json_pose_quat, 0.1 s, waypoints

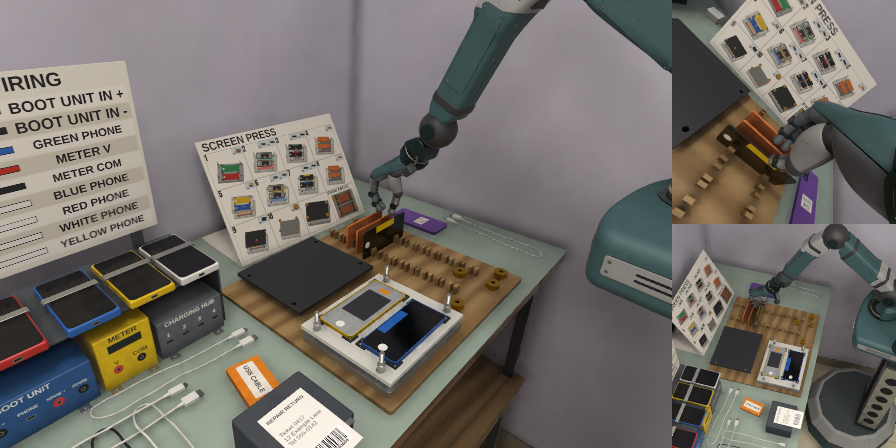R 624 47 120, 0 -6 -100, 99 14 0, 15, tips 15 32 125, 24 61 125, 7 62 125. Base. Camera -30 735 563, 69 -56 -46, -63 -78 1
{"arm": {"position": [0.624, 0.047, 0.120], "rotation": [0.022, 0.654, 0.756, -0.022], "gripper": 0.015, "thumb": [0.015, 0.032, 0.125], "index": [0.024, 0.061, 0.125], "middle": [0.007, 0.062, 0.125]}, "base": [0.000, 0.000, 0.000]}

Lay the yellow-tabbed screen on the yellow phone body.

{"arm": {"position": [0.624, 0.046, 0.102], "rotation": [0.023, 0.655, 0.755, -0.022], "thumb": [0.015, 0.031, 0.124], "index": [0.024, 0.062, 0.125]}}
